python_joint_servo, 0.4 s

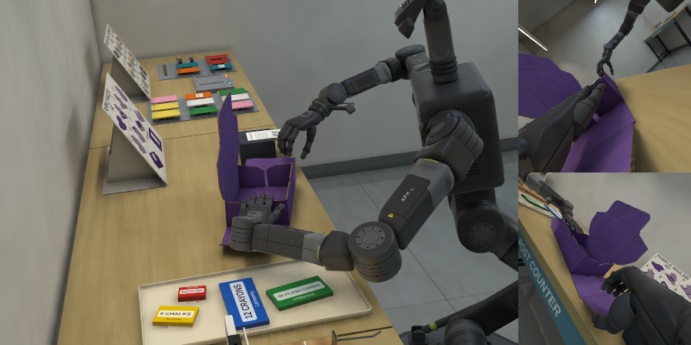R joints 71 87 -73 123 109 -21 -30, 452 -252 857, 29 31 -91, 63 65 43, 47, tips 15 16 124, 21 78 125, 4 78 125, -13 79 122, -28 81 109. L joints 59 49 -55 82 134 -65 -85, 505 150 796, 3 -55 -83, 3 83 -55, 29, tips 56 -104 74, 26 -143 96, 4 -153 102, -18 -145 97, -40 -124 83. Torso joints 181. Base. Camera 258 1755 1643, 14 -91 -38, -99 -12 -8
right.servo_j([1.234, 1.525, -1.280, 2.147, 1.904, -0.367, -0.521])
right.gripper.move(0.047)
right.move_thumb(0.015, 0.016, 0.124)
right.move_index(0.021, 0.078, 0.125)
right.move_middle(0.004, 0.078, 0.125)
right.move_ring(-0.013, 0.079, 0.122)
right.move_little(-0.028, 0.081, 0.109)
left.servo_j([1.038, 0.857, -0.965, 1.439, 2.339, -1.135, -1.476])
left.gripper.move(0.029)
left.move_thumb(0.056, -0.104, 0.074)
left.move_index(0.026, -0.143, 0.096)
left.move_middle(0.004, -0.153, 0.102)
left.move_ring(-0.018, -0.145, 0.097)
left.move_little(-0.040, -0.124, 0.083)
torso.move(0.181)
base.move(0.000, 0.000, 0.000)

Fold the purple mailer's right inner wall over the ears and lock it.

right.servo_j([1.181, 1.494, -1.310, 2.118, 1.891, -0.305, -0.565])
right.move_thumb(0.015, 0.016, 0.125)
right.move_index(0.021, 0.077, 0.125)
right.move_ring(-0.013, 0.078, 0.122)
right.move_little(-0.027, 0.081, 0.109)
left.servo_j([1.041, 0.855, -0.987, 1.434, 2.307, -1.131, -1.461])
left.gripper.move(0.014)
left.move_index(0.027, -0.132, 0.109)
left.move_little(-0.041, -0.117, 0.090)
